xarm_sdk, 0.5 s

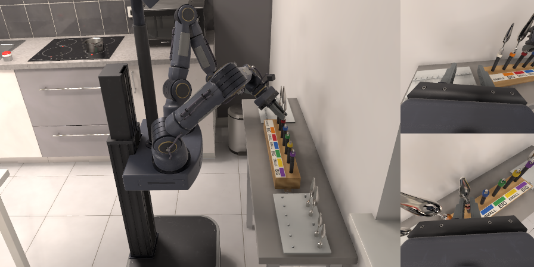R 517 -39 156, 66 -38 -65, -50 -87 0, 13. L 443 224 144, 95 -24 -21, -25 -97 0, 50. Base. Camera 288 -1411 916, -7 85 -52, 100 5 -5
right.set_servo_cartesian([516.6, -39.1, 155.8, -179.7, -49.6, -30.0])
right.set_gripper_position(97)
left.set_servo_cartesian([443.4, 224.0, 143.6, -179.7, -77.6, -14.7])
left.set_gripper_position(390)
base.move(0.0, 0.0, 0.0)

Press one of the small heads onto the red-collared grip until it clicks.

right.set_servo_cartesian([516.1, -39.3, 152.9, -180.5, -49.6, -29.5])
right.set_gripper_position(198)
left.set_servo_cartesian([444.2, 224.0, 143.2, -179.9, -77.6, -14.6])
